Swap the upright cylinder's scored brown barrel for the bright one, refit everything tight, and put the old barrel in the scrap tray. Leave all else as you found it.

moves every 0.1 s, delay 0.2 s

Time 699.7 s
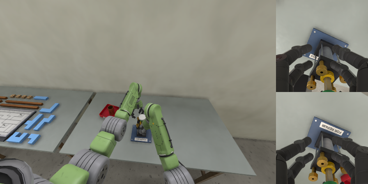C540 R516668341496599512405500468038t518473647i518527647m482527647r482474647e539635264 L495668379504599488595500531039t519527647i518473647m482473646r482526646e470604312

hold
R501499499t500498500i500503500m500503500r500497500 L499499499t500503500i500497500m500497500r500504500
R508497499t500491500i500508500m500509500r500491500 L492496499t500509500i500491500m500491500r500509500
R517493498t500486500i500514500m500514500r500486500 L484493499t500514500i500486500m500486500r500514500
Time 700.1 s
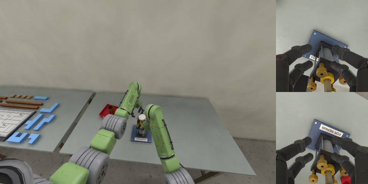C540 R516668341496599512405500468037t518474647i518527647m482526647r482474647e539635264 L495668379504599489595500531037t519527647i518473647m482473646r482526646e470604312

R526488498t500487500i500513500m500513500r500486500 L473489497500499500500t500513500i500487500m500487500r500513500
R533485499500498500500m500509500r500491500 L466485494500496500500
R532485502500486500500 L465484490500484500500t500503500
R528487505500473499500 L469485486500472500500m500498500
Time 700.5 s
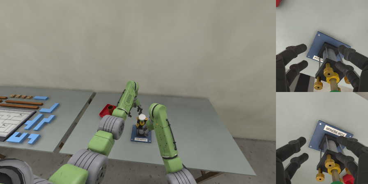C540 R525664340496599512405500468065t518459647i518540647m482540647r482460647e542633263 L487665379504599489595500532066t519541647i518460647m482460647r482540647e464605309

R526488508500467499500 L472487482500467500500
R525487509500466499500i500501500 L474488479499466500500
R525486510500466500500 L474488477499466500500
R525487510500466500500 L474487477499466500500
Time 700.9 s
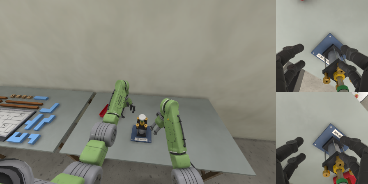C540 R538658344491599509429500430069t518457647i518542647m482543647r482457647e546626267 L472658372509599493570499571069t519543647i518457647m482457646r482542647e457611301

R525487510500466499500 L475487477499466500500
R524487510501468499500 L476488479499467500500
R520489508501473500500 L480491483498473500500
R514492505500480500500 L486494487498481500500
